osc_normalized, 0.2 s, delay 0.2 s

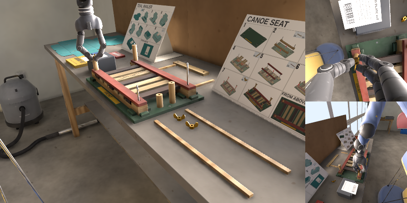R 580 170 937, -1 0 -100, 97 -26 -1, 3, tips 0 -15 176, 15 14 178, -15 7 177. Base. Camera 256 -957 1244, 42 80 -43, 86 -50 -8

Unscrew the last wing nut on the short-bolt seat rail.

[0.000, 0.000, 0.000, 0.000, 0.000, 0.000, 0.87, 0.000, -0.020, 0.002, 0.000, 0.019, 0.002, 0.000, 0.017, 0.002, 0.000, 0.000, 0.000]
